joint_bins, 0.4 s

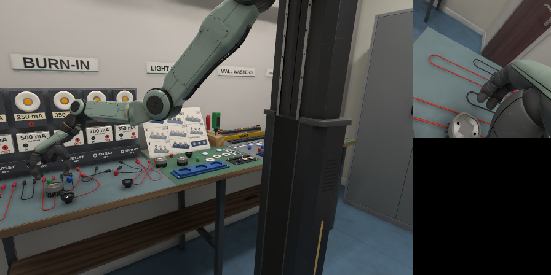R joints 41 35 55 25 -62 -45, 660 -386 886, 0 1 -100, 100 -5 0, 67, tips 19 13 149, 31 100 150, 8 99 150, -13 48 80. Torso joints 750. Base. Camera 418 568 1233, -35 -91 -24, -93 36 2

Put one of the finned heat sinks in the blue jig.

130 132 119 130 131 124 150 128 128 128 128 128 128 128 128 128 128 128 128 128 128 128 128
